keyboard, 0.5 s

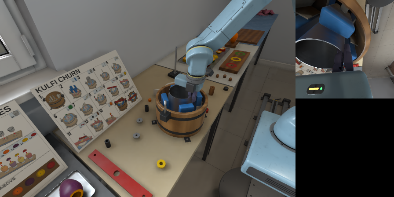R 158 413 508, 0 100 1, 79 0 -62, 3. Base. Camera 564, -4 62 78, 100 6 0

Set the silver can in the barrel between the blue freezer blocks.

> f11 x3
